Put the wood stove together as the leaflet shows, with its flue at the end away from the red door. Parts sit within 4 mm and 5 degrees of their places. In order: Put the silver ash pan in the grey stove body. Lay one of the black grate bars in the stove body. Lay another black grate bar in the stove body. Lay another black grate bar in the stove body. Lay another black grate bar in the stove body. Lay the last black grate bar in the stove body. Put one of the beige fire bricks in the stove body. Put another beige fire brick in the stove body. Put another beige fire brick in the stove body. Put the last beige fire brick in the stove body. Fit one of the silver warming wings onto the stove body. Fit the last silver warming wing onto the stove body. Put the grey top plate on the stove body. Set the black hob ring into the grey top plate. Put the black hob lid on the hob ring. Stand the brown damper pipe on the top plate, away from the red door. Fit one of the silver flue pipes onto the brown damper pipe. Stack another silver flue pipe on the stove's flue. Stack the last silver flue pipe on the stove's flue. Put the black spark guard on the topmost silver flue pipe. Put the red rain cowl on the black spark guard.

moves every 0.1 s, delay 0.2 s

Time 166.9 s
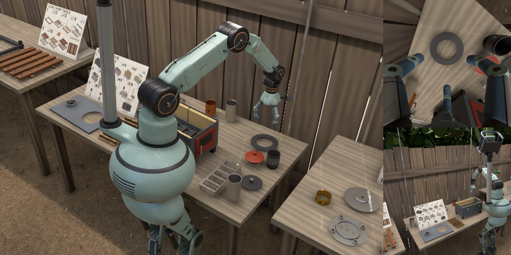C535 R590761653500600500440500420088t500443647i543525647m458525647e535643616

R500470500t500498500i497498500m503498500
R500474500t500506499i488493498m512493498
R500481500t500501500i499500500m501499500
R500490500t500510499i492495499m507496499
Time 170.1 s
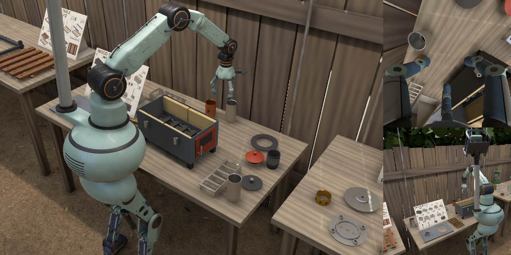C535 R535744683500600500440500420076t500454646i540523647m460523647e478631641

B494539501
B494539501
B494538500
B495536500
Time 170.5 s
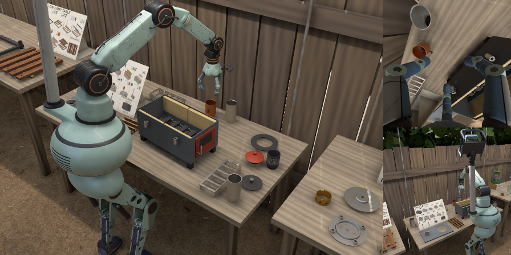C535 R520744691500600500440500420076t500454646i540523647m460523647e463631649

B495535500
B495534500
B495532500
B495530500
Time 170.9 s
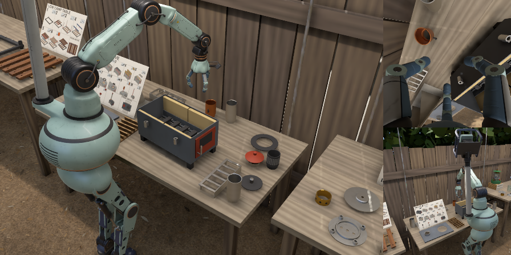C535 R506744699500600500440500420076t500454646i540523647m460523647e448631657

B495529500
B496527500
B496524500
B496522500
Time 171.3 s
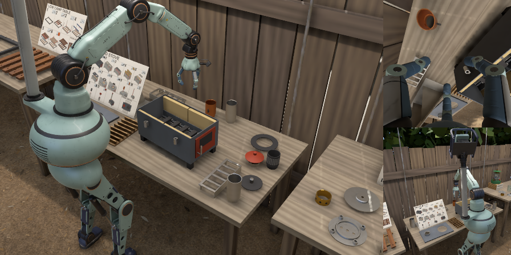C535 R494744705500600500440500420076t500454646i540523647m460523647e436631663

B497520500
B497518500
B498514500
B498512500
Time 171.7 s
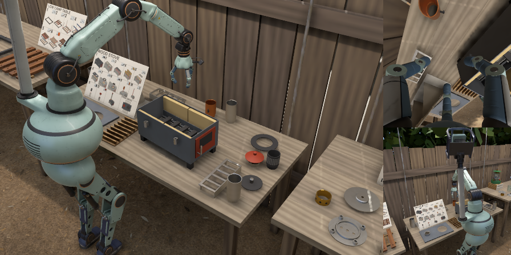C535 R485744709500600500440500420076t500454646i540523647m460523647e427631668

B499509500
B499507500
hold
hold
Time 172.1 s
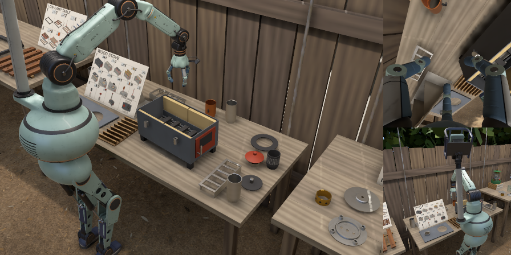C535 R481744712500600500440500420076t500454646i540523647m460523647e423631671

hold
hold
hold
R494500510500495500500
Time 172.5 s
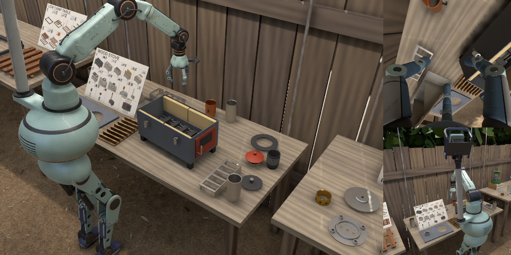C535 R481744712500600500440500420076t500454646i540523647m460523647e422631671

R489501521500490500500
R482503533500483500500
R477506542500478500500
R474512546500475500500
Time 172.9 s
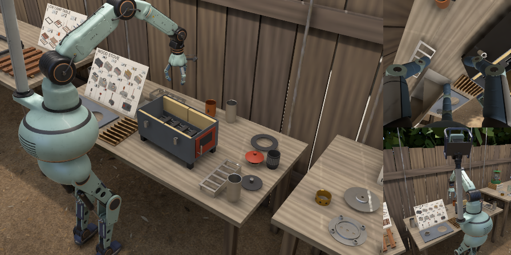C535 R478744718500600500448500414076t500454646i540523647m460523647e421632673

R475517545500475500500
R477524542500475500500
R478530539501474500500
R481540534501475501500
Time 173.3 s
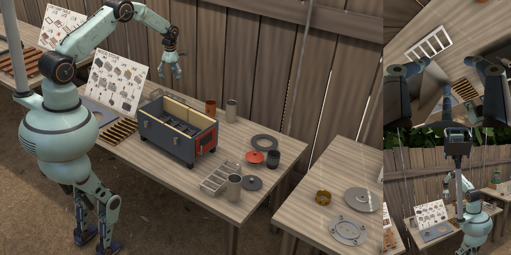C535 R467750737500600499483499401076t500454646i540523647m460523647e416639683

R485546528501477500500
R490549519501480500500
R494548511501484500500
R498538505500490500500
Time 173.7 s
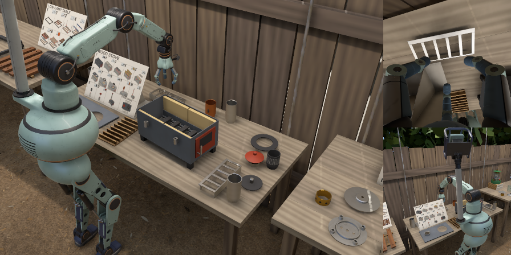C535 R459768751500600500520500402076t500454646i540523647m460523647e414655693

R499526502500494500500
R500512501501497500500
R500504500
hold
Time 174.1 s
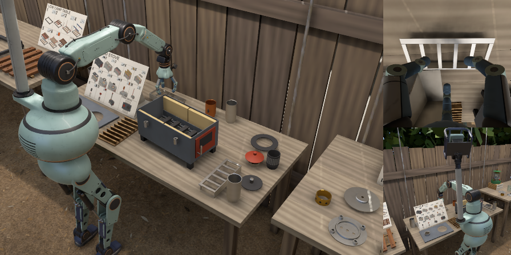C535 R458783753499600499534500406076t500454646i540523647m460523647e414670696

hold
R501507500
R501515499500500499500
R501520499
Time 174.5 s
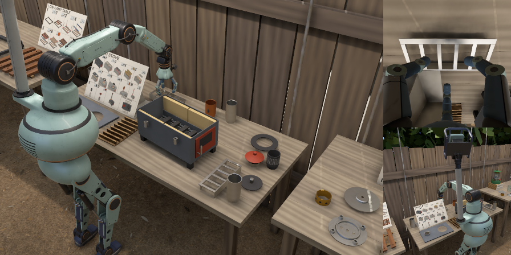C535 R458783753500600500534500406076t500454646i540523647m460523647e414670696

R500519500
R500518500
R500514500
R500508499
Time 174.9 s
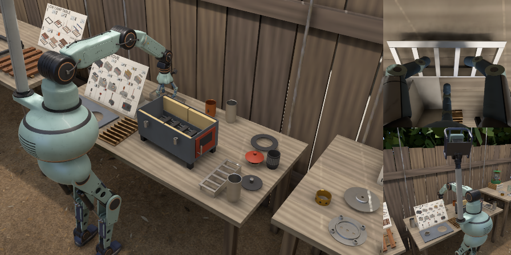C535 R458791753500600500534500406076t500454646i540523647m460523647e414677697

hold
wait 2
Rt500506500i495497500m505497500
Rt500512500i489494500m511494500
Rt500512500i489494500m511494500
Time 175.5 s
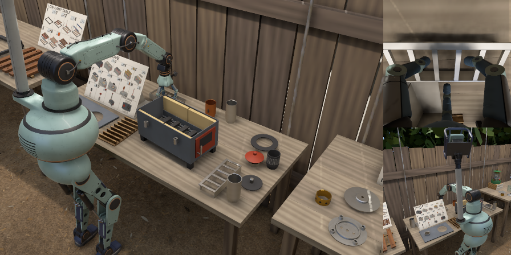C535 R458794753500600500534500406076t500454646i540523647m460523647e414681697

Rt500512500i489494500m511494500
Rt500503499i496497498m503498498
Rt500508497i488491495m510494496
R500501500t500514494i480486491m518490492
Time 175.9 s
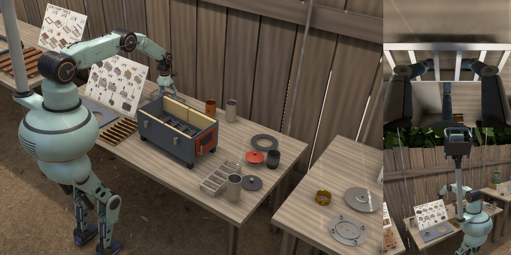C535 R458794753500600500534500406057t500464647i532520648m469518647e414680697

Rt500516495m519490493
Rm517491493
Rt500515495i481486492
Rm515491494
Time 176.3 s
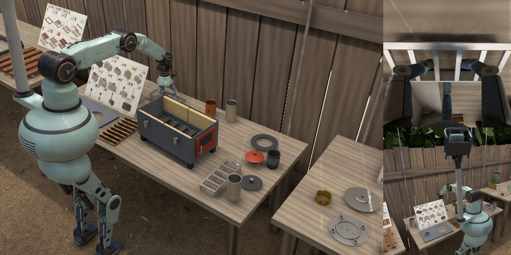C535 R458794753500600500534500406054t500464646i530519646m471516646e414681697

hold
hold
R500488500i482485492m515492494
R500474500
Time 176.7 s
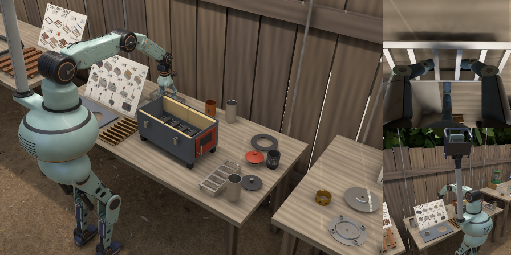C535 R458794753500600500534500406053t500465646i530519646m472516645e414681697

R501458499
R501447496i482484492m514493495
R503439492
R505436488
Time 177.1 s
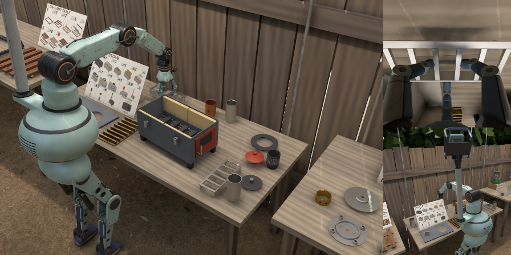C535 R458784752501600500534500406052t500464646i530519646m473516645e414671696

R509439481
R513442474499501500500
R516449465t500516495i483484492
R520457457500501501500
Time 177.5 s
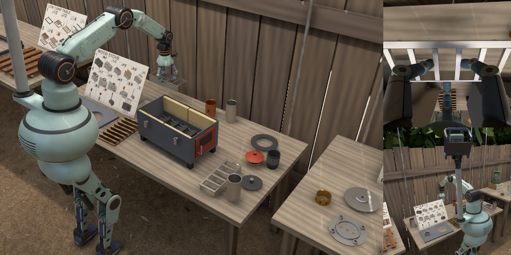C535 R461758747501600500534500406053t500464646i531518646m473516645e413648691

R524468449
R525480444
R525490442i482484492m512492496
R525496440
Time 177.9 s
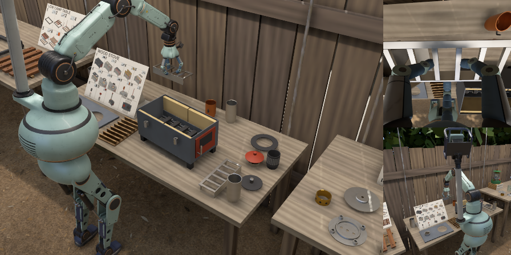C535 R469739729500600501533501406053t500464646i531518646m473516645e415630678

R520499439499501500500
R514500437
R507499436
R500499436
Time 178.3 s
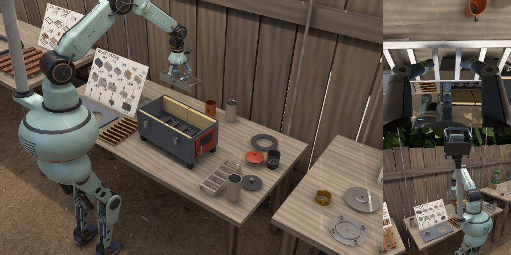C535 R479737703500600501533501405053t500464646i531518646m473515645e419623665

R492500437
R486500437i482483492m511493496
R479499440500501500500
R473499441
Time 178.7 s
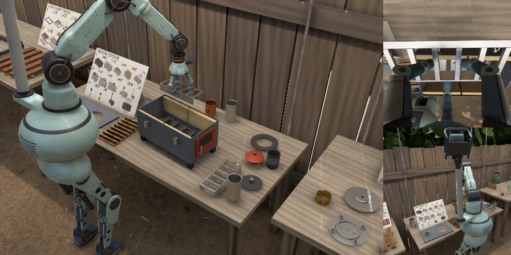C535 R480737675500600501532501405053t500464646i531518646m473515645e419615652

R469500443
R466501444499500500500
R465504447
R465508448
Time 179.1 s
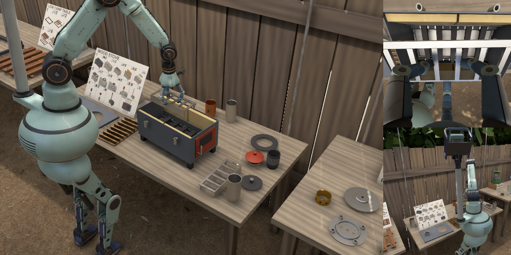C535 R469737649501600501531501405053t500464646i531517646m473515645e414606640

R467516450
R471523456i482483491m510493496
R481526471
R490524486499501500500
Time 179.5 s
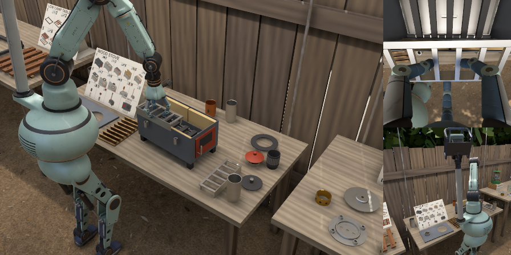C535 R454741626501600501531501405053t500464646i531517646m473515645e411602629

R496515495
Rt501517495m509493497
hold
hold
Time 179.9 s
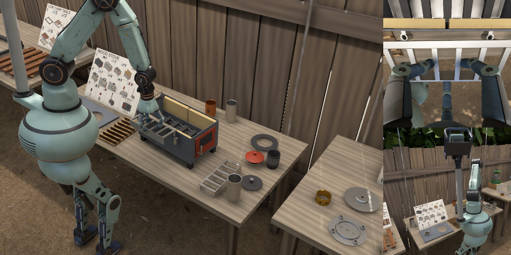C535 R449750618501600501531500405053t500464646i531517646m473515645e417606625

hold
hold
R501499501
Rt501517495i483482492m508494497
hold
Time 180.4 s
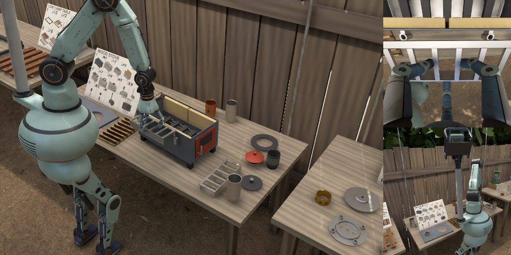C535 R449750618501600500530500405053t500464646i531517646m473515646e417606625

hold
R501501501501500500500
R502502501
R502503501501500500500
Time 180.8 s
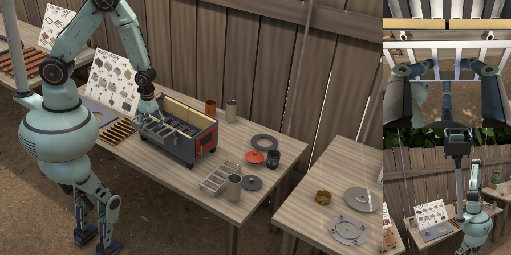C535 R449750618501600500531500405053t500464646i531517646m473515646e417606625

R502504502
R501504502501501500500
R501505501t501517495m507495498
R501505500
